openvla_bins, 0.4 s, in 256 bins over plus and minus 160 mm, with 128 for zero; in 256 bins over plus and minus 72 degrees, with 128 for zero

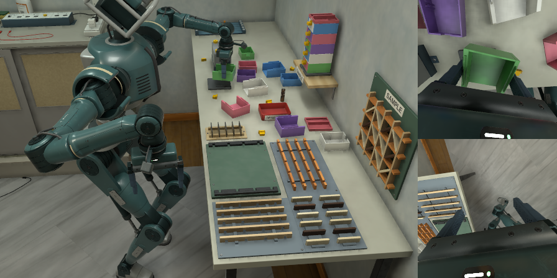R -135 124 1047, 2 81 59, -98 12 -13, 110. L 84 -333 1938, 1 81 58, -22 57 -79, 91. Base. Camera 960, -1 -81 -59

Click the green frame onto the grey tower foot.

128 128 128 128 128 128 255 115 130 153 128 109 114 199 128 128 128
